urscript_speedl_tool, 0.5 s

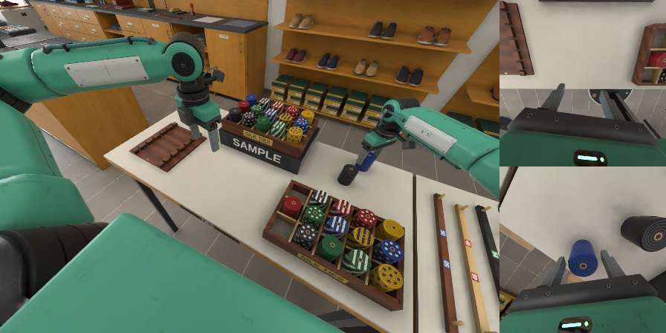R 461 509 505, -1 100 0, -93 -1 -37, 70. L -124 328 396, 0 100 0, 76 0 -65, 70. Base. Camera 563, 0 74 67, 100 0 0

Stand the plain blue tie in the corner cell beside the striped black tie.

speedl(in_tool([0.001, -0.001, -0.002, 0.00, 0.00, 0.00]), a=5) # right
rq_move(163) # right
speedl(in_tool([0.000, 0.000, 0.000, 0.00, 0.00, 0.00]), a=5) # left
rq_move(94) # left
set_base([0.000, 0.000, 0.000])
